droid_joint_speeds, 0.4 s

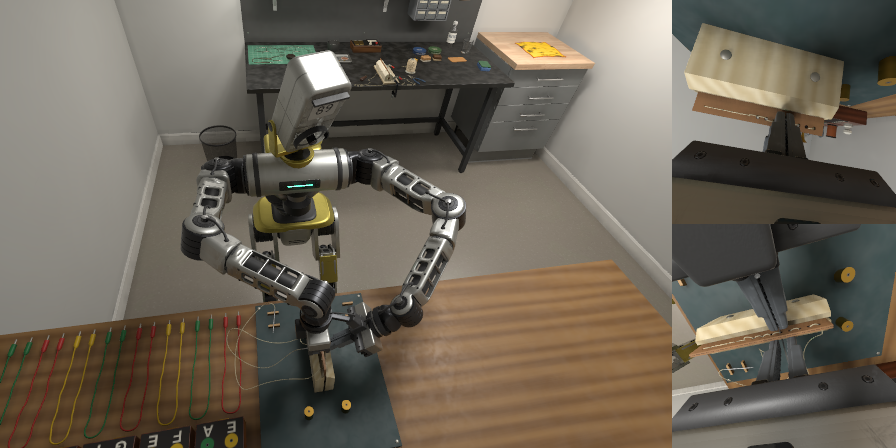R joints 105 8 -105 65 -71 84 -35, 522 -20 961, 0 1 -100, 100 -1 0, 11. L joints 99 32 -114 79 -21 46 101, 522 18 956, -2 -82 -57, 100 -2 0, 1. Torso joints 365. Base. Camera 915 -106 1808, -67 19 -72, 20 98 7

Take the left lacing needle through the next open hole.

[-0.01, 0.06, 0.03, 0.05, 0.01, -0.05, -0.01, 0.90, 0.00, 0.01, 0.00, 0.00, 0.00, 0.01, 0.00, 1.00, 0.000, 0.000, 0.000, 0.000]
